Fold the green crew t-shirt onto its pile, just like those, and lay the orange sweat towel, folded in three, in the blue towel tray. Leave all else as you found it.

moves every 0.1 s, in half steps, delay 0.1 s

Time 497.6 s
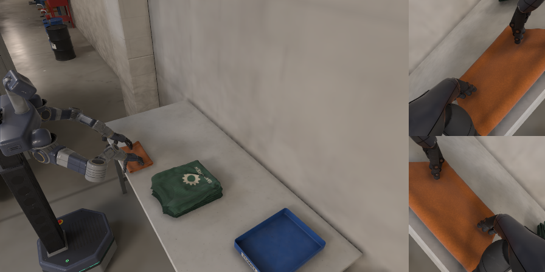C536 R383801576499600500570501572096t515488623i521606624m504606625r487606621l472604602e372721483 L356801621500600500404500472096t515512623i521394624m504393626r487393622l472396603e269754663

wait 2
Lm500502500
Rm500500501
Li500501500
R498502499
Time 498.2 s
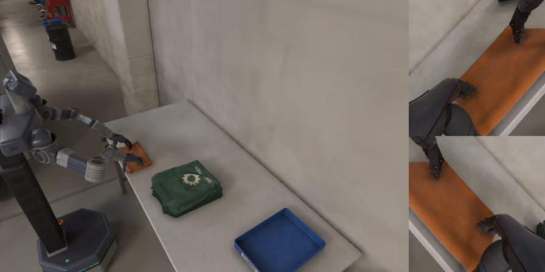C536 R383801576500600500570500572096t515488623i521606624m504606626r487606621l472604602e372721483 L356801621500600500404500472096t515512623i521394624m504394625r487393622l472396603e268754663

hold
hold
Rm500500499
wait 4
Rm500500501
Li499502500
Li499503501
Li499504501
Li500505501
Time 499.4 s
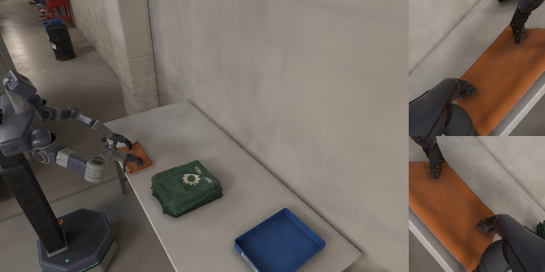C536 R383801576500600500570500572096t515488623i521606624m504606625r487606621l472604602e372721483 L356801621500600500404500472096t515512623i520398625m504394625r487393622l472396603e269754663

Li500505501
Li500504501
Li500506502m501500500
Li500506502
hold
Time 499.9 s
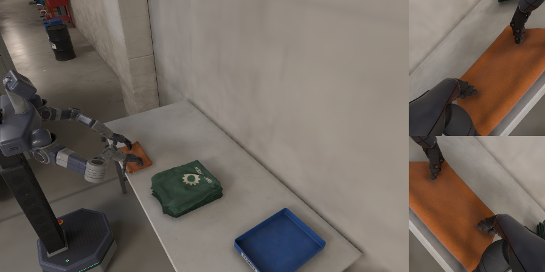C536 R383801576500600500570500572096t515488623i521606624m504606625r487606621l472604602e372721483 L356801621500600500404500472096t515512623i520403626m505394625r487393622l472396603e269754663

hold
Li501502500
hold
Li501501500m499500500
hold
Ri500499500
Lm500499499
Rm499501500 Li500501500
Lm500499500
Ri500498500 Li500502500
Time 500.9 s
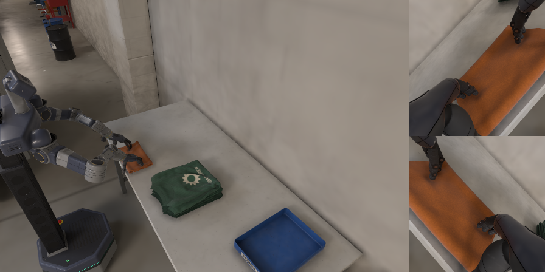C536 R383801576500600500570500572096t515488623i521604624m504607625r487606621l472604602e372721483 L356801621500600500404500472096t515512623i521404626m504394625r487393622l472396603e268754663

Ri500497501 Li500503501
Ri500496501m500500499 Lm499499500
Ri500495501 Li500503501
Ri500495502 Li500502500
Ri500495502
R497500500i500494501 Li500501500
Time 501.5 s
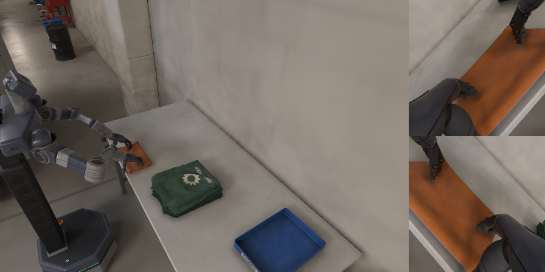C536 R383801576500600500570500572096t515488623i521600626m504606625r487606621l472604602e372721483 L356801621500600500404500472096t515512623i521404626m504394625r487393622l472396603e269754663

Rm500501501
Li500502501
Ri500497501
Ri499496502
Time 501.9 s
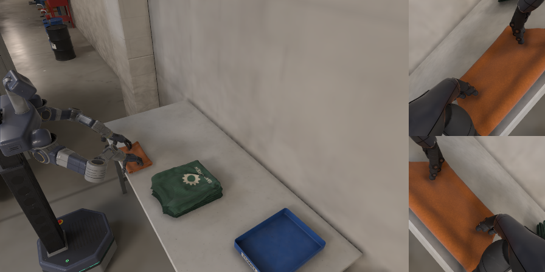C536 R383801576500600500570500572096t515488623i521597626m504606626r487606621l472604602e372722483 L356801621500600500404500472096t515512623i521404627m504394625r487393622l472396603e268754663

Li500501500
Ri500497500m501501500 Lm500499501
Ri500499500 Li500500499
Ri500502499 Li500499499
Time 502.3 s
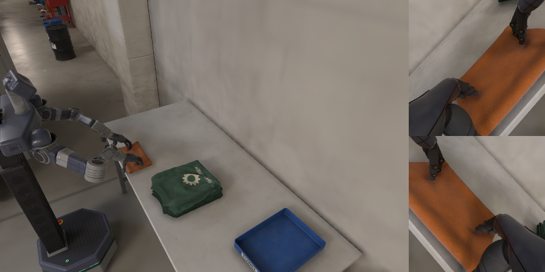C536 R383801576500600500570500572096t515488623i520594627m504606626r487606621l472604602e372722483 L356801621500600500404500472096t515512623i521404626m504393626r487393622l472396603e268754663

Ri500506498 Li500499500
Ri500508498 Lm500499499
Ri500510497 Li500501501
Ri501510497 Li500502500
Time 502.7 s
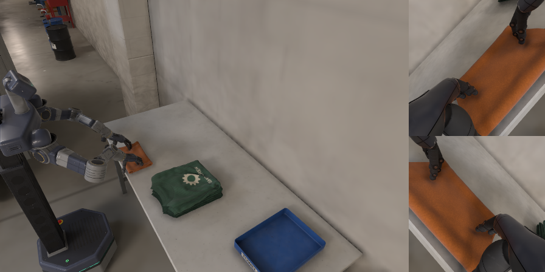C536 R383801576500600500570500572096t515488623i520600626m504607625r487606621l472604602e372722483 L356801621500600500404500472096t515512623i521403626m504393625r487393622l472396603e268754663

Ri501509497 Lm501500500
Ri501508497 Li500501500
Ri500506497m500499499
Ri500504498 Li500502501
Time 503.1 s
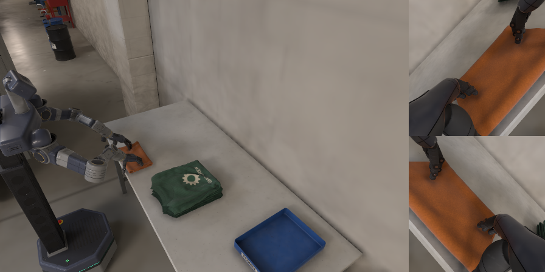C536 R383801576500600500570500572096t515488623i521605624m504607624r487606621l472604602e372722483 L356801621500600500404500472096t515512623i521403626m504393625r487393622l472396603e268754663

Rm499499500 Li500501500
hold
Rm499498501 Lm500501500
hold
Li500502501
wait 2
Rm500498500 Lm499500500
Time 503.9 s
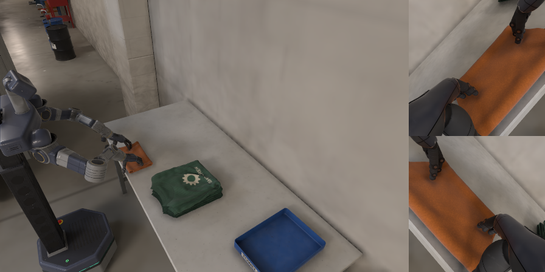C536 R383801576500600500570500572096t515488623i521606624m504606625r487606621l472604602e372722483 L356801621500600500404500472096t515512623i520404627m504394625r487393622l472396603e268754663

Ri501505498 Li499500500
Rm500498501
Li500499499
Li500499499
Ri500503499 Li500498499
Ri500502499 Li500499500
Lm501500500
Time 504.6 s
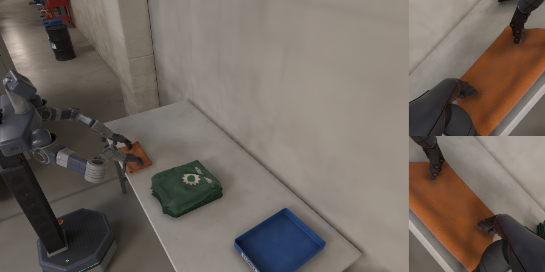C536 R383801576500600500570500572096t515488623i521609623m504606626r487606621l472604602e372722483 L356801621500600500404500472096t515512623i520402626m503393625r487393622l472396603e268754663

Ri500499501m501499500 Li500501501
Ri500497501 Li501501500
hold
Lm500501501
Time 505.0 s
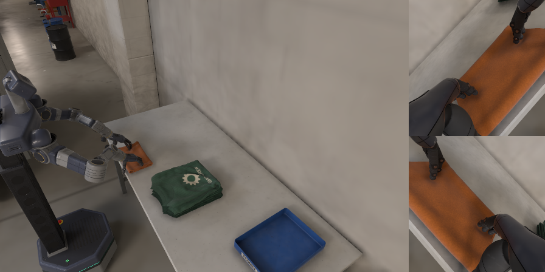C536 R383801576500600500570500572096t515488623i521605624m504606625r487606621l472604602e372722483 L356801621500600500404500472096t515512623i521403626m504393625r487393622l472396603e268754663

Ri500502499m500499500
hold
Ri500504499 Li500501501
Ri500505498 Li500502501
Lm500501500
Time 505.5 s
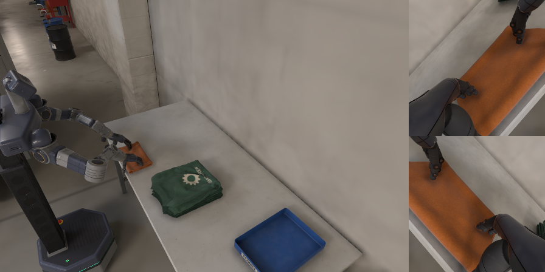C536 R383801576500600500570500572096t515488623i521604625m504606625r487606621l472604602e372722483 L356801621500600500404500472096t515512623i521403627m504394626r487393622l472396603e268754663

Ri500504498
Ri500505498m499500500 Li500501500
Lm500500499
Ri500506498 Li500499500
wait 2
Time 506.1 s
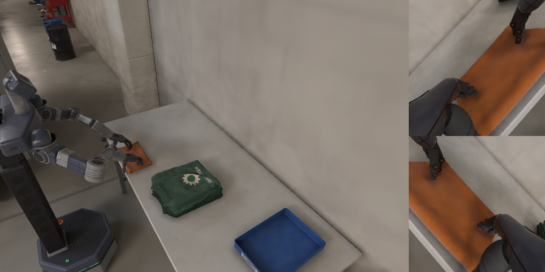C536 R383801576500600500570500572096t515488623i521608623m504606625r487606621l472604602e372722483 L356801621500600500404500472096t515512623i521403627m504394625r487393622l472396603e268754663

R497504498504500495500m501500500 L496504499502500494500
R494508495510500490500i500499500 L492508497503500487500i500499499
R492512494514500485500i500497501 L491510495505500481500i500498499
R492512494515500484500i500497501m500499501 L491512495507500478500i500498499m500501501
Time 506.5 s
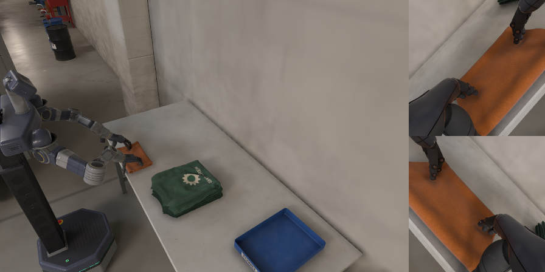C536 R382802576505600505569493572096t515488623i521607624m504607625r487606621l472604602e369729479 L355802621507600502404507472096t515512623i521402626m504393625r487393622l472396603e264758662

R492514494518500484500 L490514497506500477500
R491514495518500484500 L490514497506500477500e457524487
R489514494517500485500 L491514495507500478500i500502500e463520486
R491514495517500485500t500501500i500501500m500497500r500499500l500499501 L492512494506500479500t500499500i500504501m499503500r500502500l500501500
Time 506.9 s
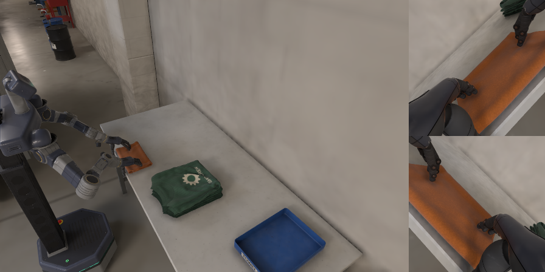C536 R381805575517597518567475570096t515488623i521604625m504607626r487606621l472605602e359743470 L354805620524597507407525473096t515512623i521400625m504393625r487393622l472396603e254763659

R491512495513500487500 L491510495505500484500t500499501i500506502
R491508495510500490500t500504501i500498501m500496500r500496500l500498501 L491508495504500485500t500496501i500508502m500506500r500504500l500502501
R490506497509500492500t500507502m500499500r500494500l501496502 L492506494503500490500i500508502m500506500
R490504497508500493500t500513503i500494502m500498501r500494500 L492506494502500491500t500498500i500505501l499500500
